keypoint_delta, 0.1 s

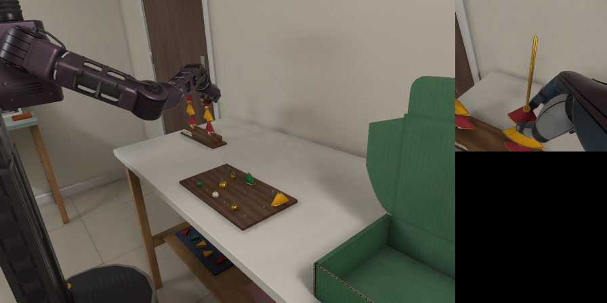R -108 284 1235, -31 83 47, 81 -4 59, 7, tips 13 26 105, 13 52 106, 6 38 53, -8 35 47, -18 35 43. Base. Camera 458, -3 38 93, 100 9 0

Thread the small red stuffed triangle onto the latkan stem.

R500500500496500498503499503t500498500i500502500m500500500r500499500l500500500 B500500500
